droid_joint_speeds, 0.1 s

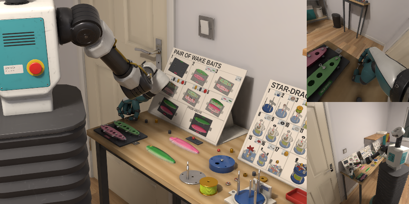R joints 25 31 56 72 -83 -53, 441 -362 0, -27 33 -91, 78 63 0, 17, tips 17 25 106, 17 69 108, 7 44 74, -10 40 66, -22 39 59. Torso joints 443. Base. Camera -1404 -89 837, 91 -19 -38, -22 -98 -2

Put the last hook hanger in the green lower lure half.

[0.04, -0.02, -0.08, -0.02, 0.01, -0.05, 0.83, 0.000, 0.000, 0.000, 0.000, 0.000, 0.000, 0.000, 0.000, 0.000, 0.000, 0.000, 0.000, 0.000, 0.000, 0.000, 0.000, 0.000, 0.000, 0.00]
